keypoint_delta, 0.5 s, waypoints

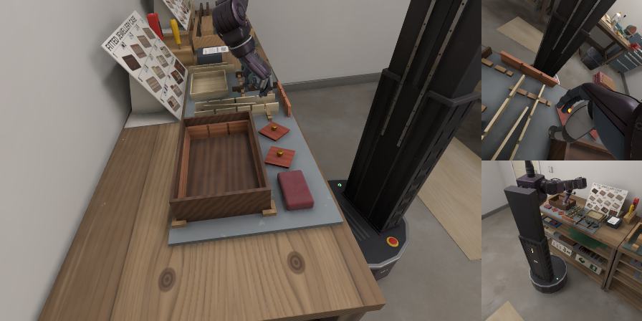R 14 338 662, -24 97 8, 95 25 -17, 32, tips 12 17 104, 20 62 105, 5 61 105, -8 34 55, -18 33 50. Base. Camera 1319, -5 68 73, 100 7 0

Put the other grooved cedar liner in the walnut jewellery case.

R565511606563523468567494494t500500500i500499500m500500500r500500500l500500500 B500500500
